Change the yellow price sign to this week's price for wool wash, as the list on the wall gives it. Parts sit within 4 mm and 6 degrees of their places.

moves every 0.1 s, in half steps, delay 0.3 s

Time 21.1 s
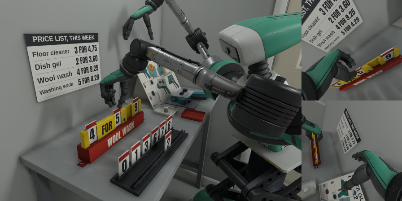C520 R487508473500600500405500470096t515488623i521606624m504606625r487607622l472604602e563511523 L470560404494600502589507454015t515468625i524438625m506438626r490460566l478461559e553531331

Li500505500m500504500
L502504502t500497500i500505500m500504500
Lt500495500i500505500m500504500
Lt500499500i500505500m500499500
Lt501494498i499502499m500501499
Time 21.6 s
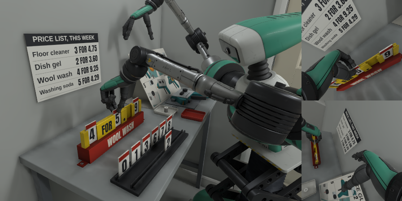C520 R487508473500600500405500470096t515488623i521606624m504606625r487607622l472604602e563511523 L471565404494600503588507454004t515462625i524443625m506444625r490460566l478461559e553533330

Lt501488495i498504497m500504497r500500497l501500498
Lt502484494i498505497m500507497
Lt502486495i498506497l501500497
L500496500i499507497r500500497
L500490500l500500498
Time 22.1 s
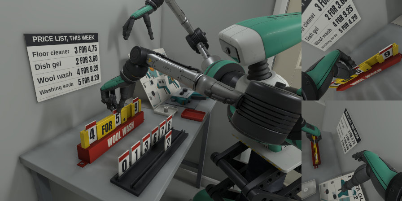C520 R487508473500600500405500470096t515488623i521606624m504606625r487607622l472604602e563511523 L471565404494600503588507454000t515461624i524446626m506445625r490460565l479461559e553533330

L500480500r500500497l500500498
L502462500
L502446500t501487495r500500497l500499498
L500434500
L502432500r500499497l500499498
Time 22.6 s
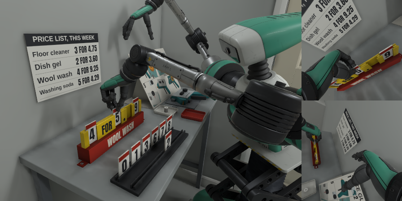C520 R487508473500600500405500470096t515488623i521606624m504606625r487607622l472604602e563511523 L471564404494600503588507454000t515460624i524446625m507446625r490460561l479461555e553533330

L512440499e505472510
L526454496e512472497
L553472490500502500500i498506498r499499499l500499498e524480468
L577490484e532490447
L593496479500502498500
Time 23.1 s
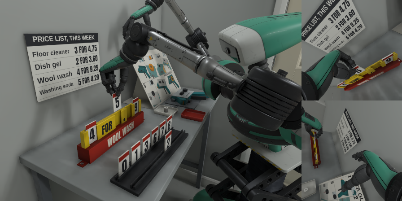C520 R487508473500600500405500470096t515488623i521606624m504606625r487607622l472604602e563510523 L471549403494600503588507454000t515460624i524446625m507446625r491459557l479459553e553527333

L601496478500504498500r500498499
L605498478
L605500480e552498442
L603508480498504498500e552500446
L597518480e550508448
